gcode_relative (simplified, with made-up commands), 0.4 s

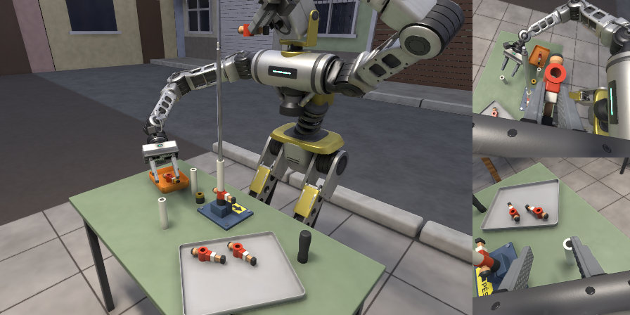R 499 -137 787, 28 77 -57, 94 -35 -1, 54. L 299 48 1225, 0 -70 -71, -100 0 0, 19. Base. Camera 913 600 1224, -64 -65 -41, -71 70 1

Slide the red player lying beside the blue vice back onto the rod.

T1 G91 G1 X20.8 Y-4.5 Z-22.6 A-0.1 B0.0 C-3.0 S54.4
T2 G91 G1 X50.0 Y-47.6 Z-3.1 A-0.1 B0.1 C0.3 S12.6
